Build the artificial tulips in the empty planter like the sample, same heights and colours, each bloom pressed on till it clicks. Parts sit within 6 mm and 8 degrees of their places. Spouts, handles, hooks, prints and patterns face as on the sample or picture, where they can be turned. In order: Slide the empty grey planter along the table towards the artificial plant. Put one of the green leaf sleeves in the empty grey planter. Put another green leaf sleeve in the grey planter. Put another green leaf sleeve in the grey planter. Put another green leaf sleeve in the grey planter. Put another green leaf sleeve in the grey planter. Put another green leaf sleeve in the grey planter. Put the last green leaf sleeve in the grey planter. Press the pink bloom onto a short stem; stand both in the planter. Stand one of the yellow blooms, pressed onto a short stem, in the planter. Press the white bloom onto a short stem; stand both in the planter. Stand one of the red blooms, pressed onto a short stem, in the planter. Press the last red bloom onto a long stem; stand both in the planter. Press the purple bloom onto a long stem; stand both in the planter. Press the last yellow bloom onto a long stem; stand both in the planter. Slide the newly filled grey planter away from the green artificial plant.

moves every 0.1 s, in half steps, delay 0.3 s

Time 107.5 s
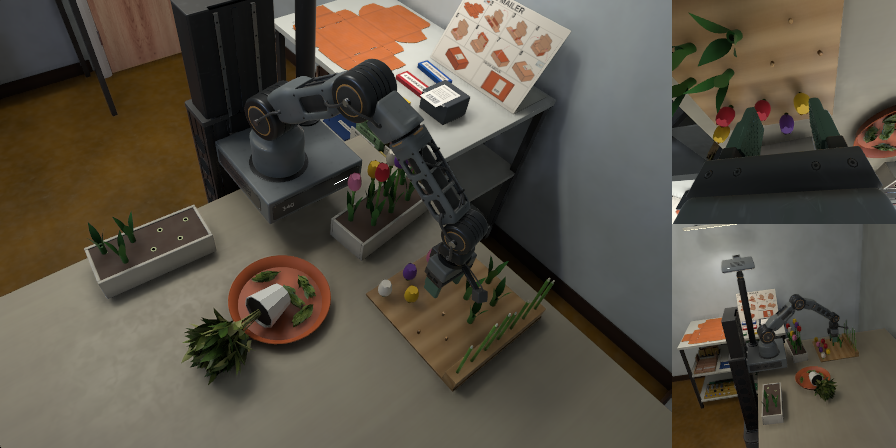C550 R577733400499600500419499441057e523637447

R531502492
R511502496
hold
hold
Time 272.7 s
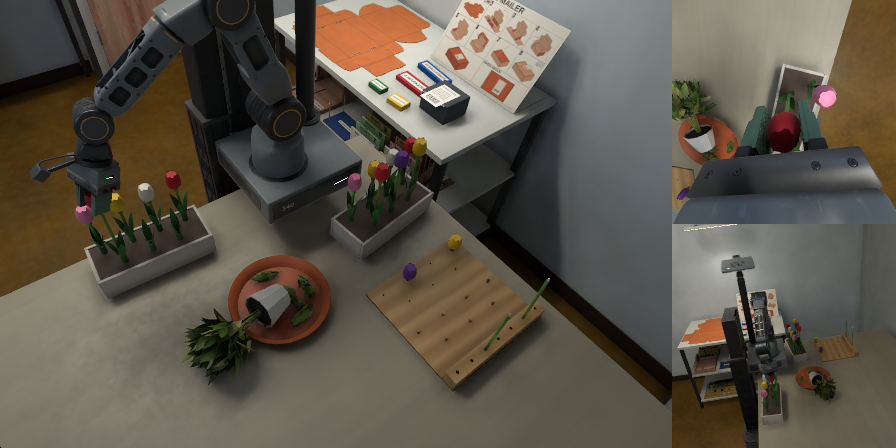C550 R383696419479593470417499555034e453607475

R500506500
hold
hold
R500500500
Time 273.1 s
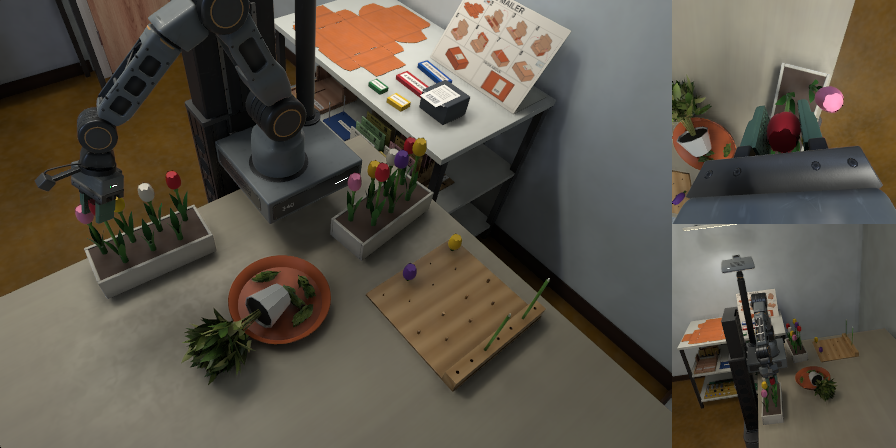C550 R383702419479593470417499555034e451608473

R500504500
R500508500
R500512500
R500512500
R500510500
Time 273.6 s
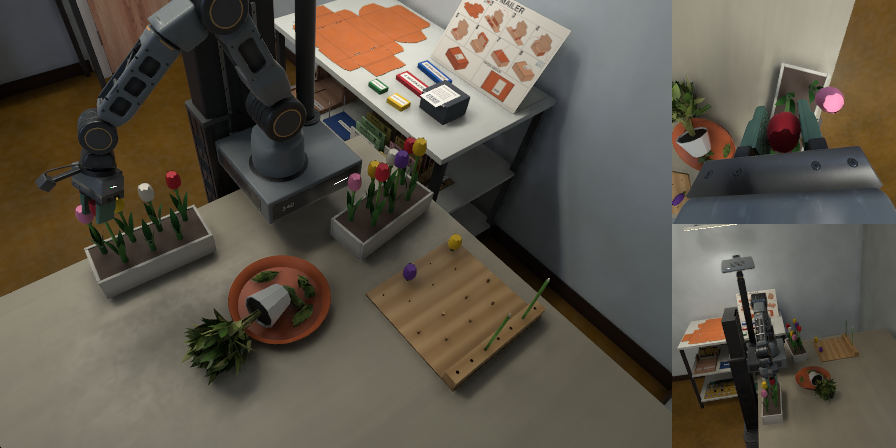C550 R383703419479593470417499555034e451608473

R500500500
hold
hold
hold
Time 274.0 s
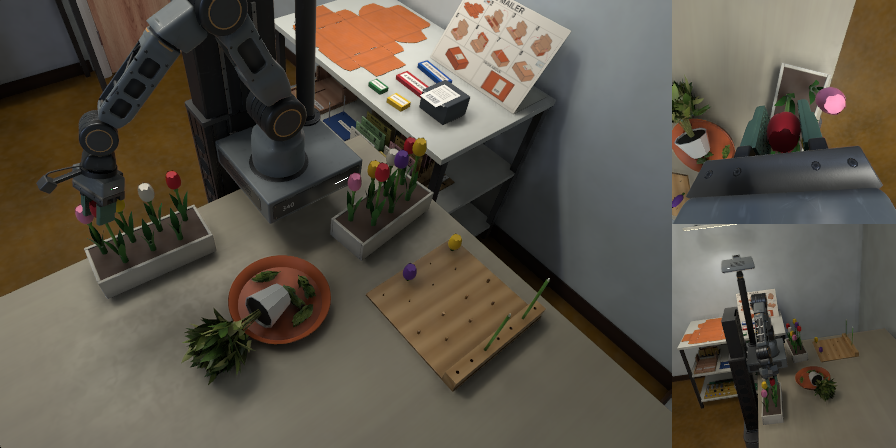C550 R383704419479593470417499555034e450608473

hold
hold
R500500500500500500513
hold
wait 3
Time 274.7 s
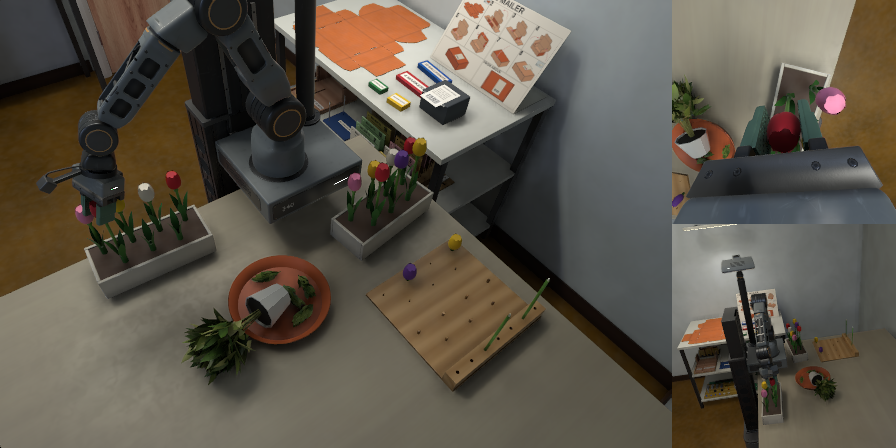C550 R382704419479593470417499555034e450608473

hold
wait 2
R500480500
R500458500
R500438500
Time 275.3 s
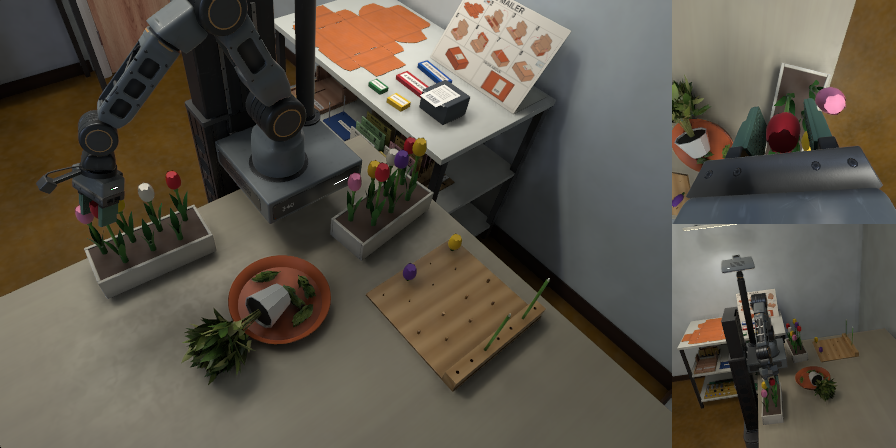C550 R382704419479593470417499555047e450608473

R503434500
R514442496
R530456489
R561478481500498500500
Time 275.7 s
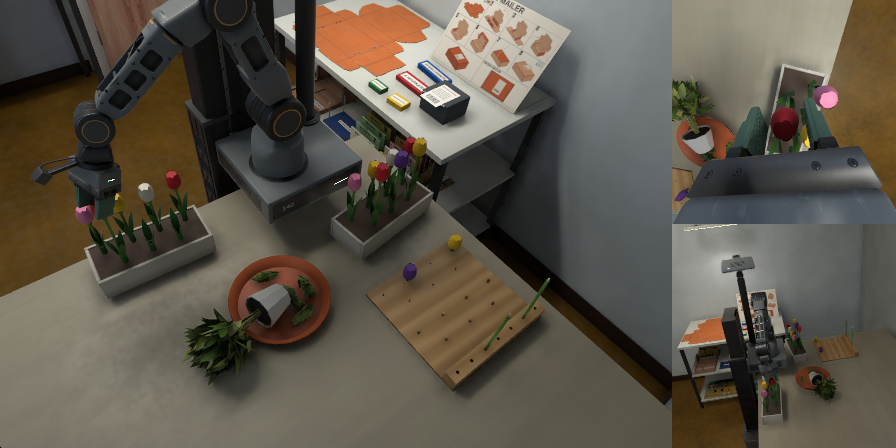C550 R382698419479593470417499555047e453607475

R587496475500496500500
R606510475500496500500
R610520476500496500500
R610526479
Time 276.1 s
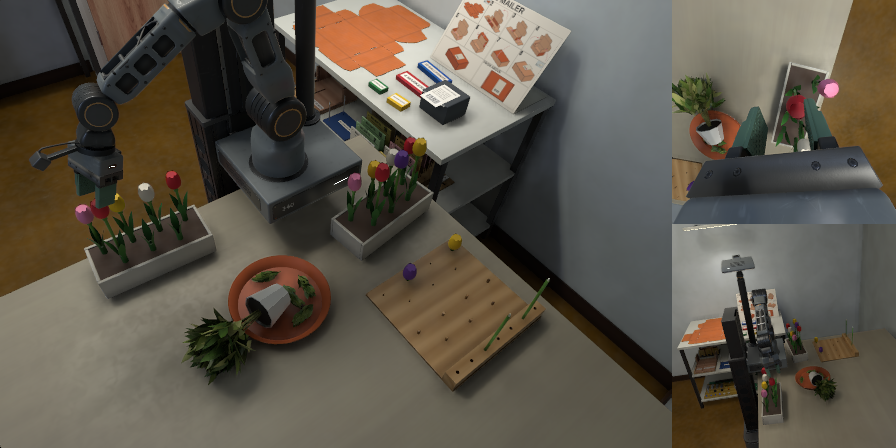C550 R387687418479593470417499555047e461605479

R611528482500496497500
R614532484500496497500
R611532487500496500500
R610534489500496500500
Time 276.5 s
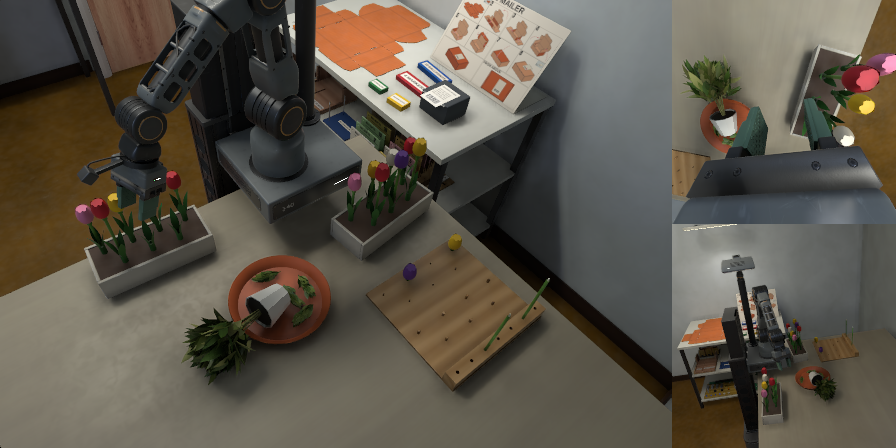C550 R411690412479593469415499553047e470603484

R611534490
R610536492500496497500
R612536493
R609538496500496500500
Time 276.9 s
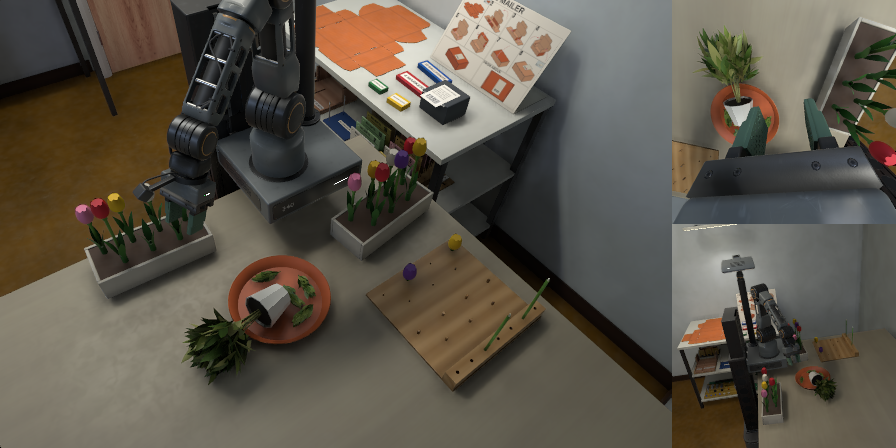C550 R432696409480593469414499551047e474603488

R610540497500496500500
R612540499500496500500
R612540501500496497500
R611540503500496497500
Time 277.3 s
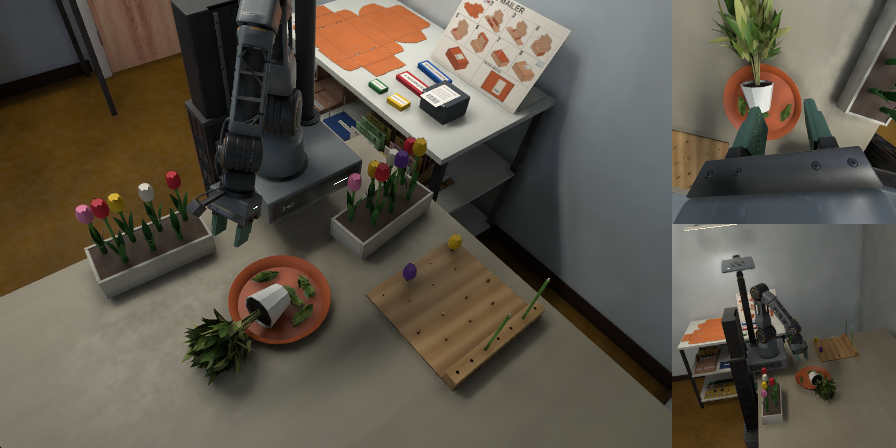C550 R458704408481593468413499549047e474603488

R610540504501496498500
R610540504500496500500
R611540509500496500500
R610540510500496497500
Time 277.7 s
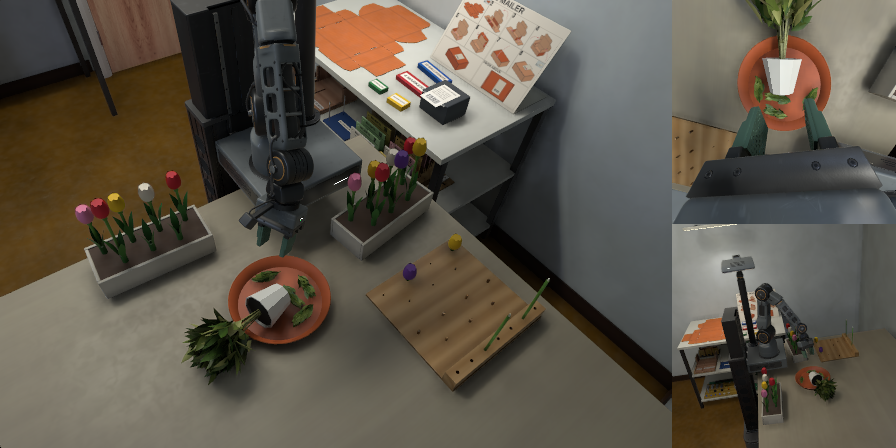C550 R481712408482593467411499546047e476603480

R609540512500496497500
R607542513500496500500
R610542516500496500500
R609540517501496498500
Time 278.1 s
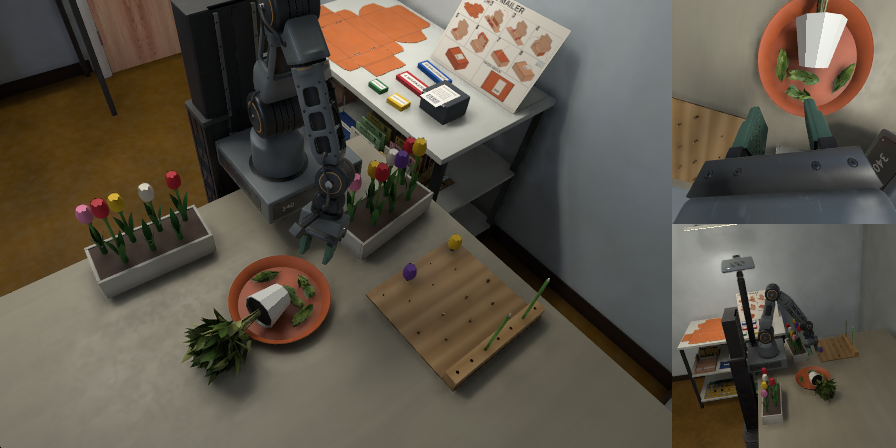C550 R501719409482593467410499544047e486606469

R606540520501496498500
R607542523500496500500
R608542524498496499500
R604538526500496497500
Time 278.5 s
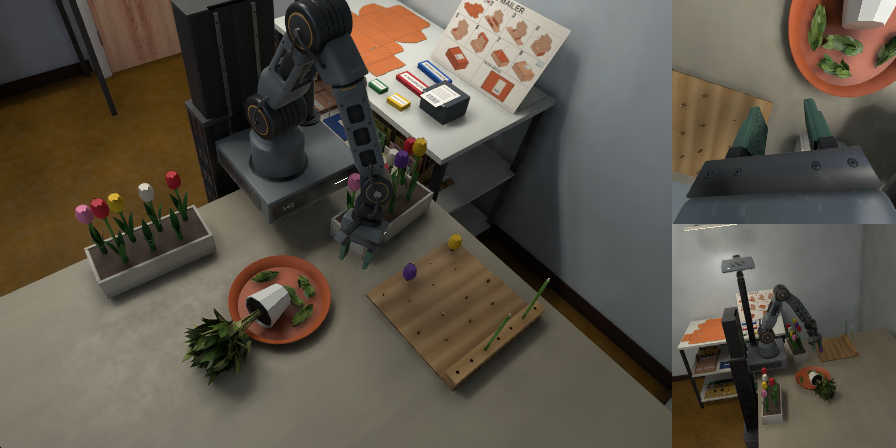C550 R524728412484593466409499542047e501612463

R597536528501496498500
R578530522
R555522516
R528510508
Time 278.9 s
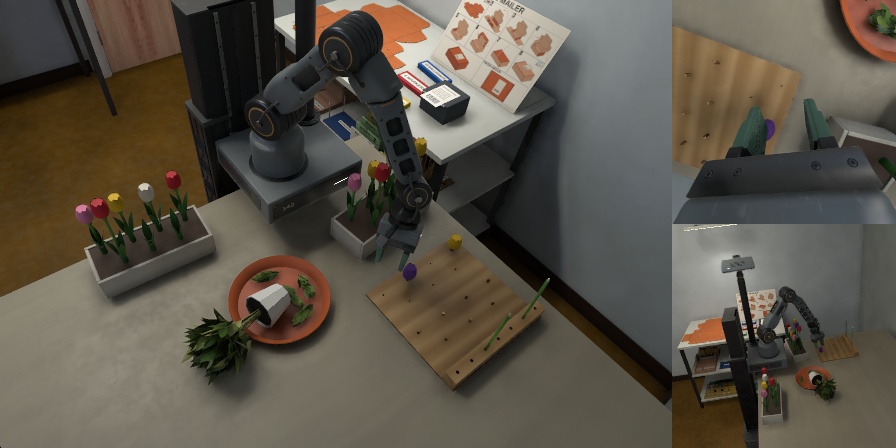C550 R546736417485592465408500539047e516621462

R510504503
R500500500500498500500
hold
hold
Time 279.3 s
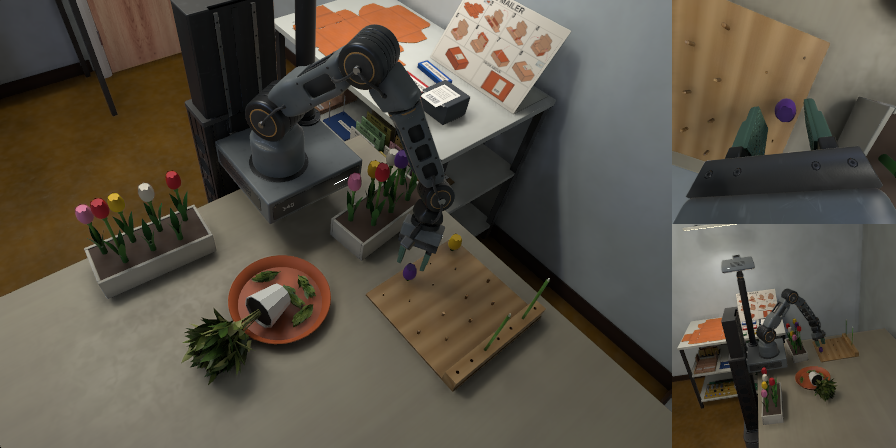C550 R561742422485593465408499538047e524627463

R500500500
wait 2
R500520497
R500540497
R500558497
